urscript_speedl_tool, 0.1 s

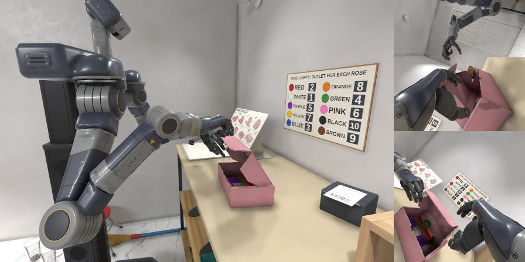R 80 170 624, 53 78 33, 56 -61 55, 64, tips 15 7 124, 24 86 126, 7 86 125, -10 40 66, -21 39 60. L 108 284 866, 53 60 -60, 19 60 78, 64, tips 15 -8 124, 24 -87 125, 6 -87 125, -10 -40 66, -22 -39 59. Base. Camera 414, 0 21 98, 100 2 0

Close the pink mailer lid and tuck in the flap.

speedl(in_tool([0.057, 0.100, 0.043, 0.23, -0.29, 0.49]), a=5) # right
rq_move(84) # right
set_thumb([0.000, 0.000, 0.000]) # right
set_index([0.000, 0.000, 0.000]) # right
set_middle([0.000, 0.000, 0.000]) # right
set_ring([0.000, 0.000, 0.000]) # right
set_little([0.000, 0.000, 0.000]) # right
speedl(in_tool([-0.110, 0.044, -0.150, -0.38, 0.28, -0.12]), a=5) # left
rq_move(49) # left
set_thumb([0.000, 0.000, 0.000]) # left
set_index([0.000, 0.000, 0.000]) # left
set_middle([0.000, 0.000, 0.000]) # left
set_ring([0.000, 0.000, 0.000]) # left
set_little([0.000, 0.000, 0.000]) # left
set_base([0.000, 0.000, 0.00])
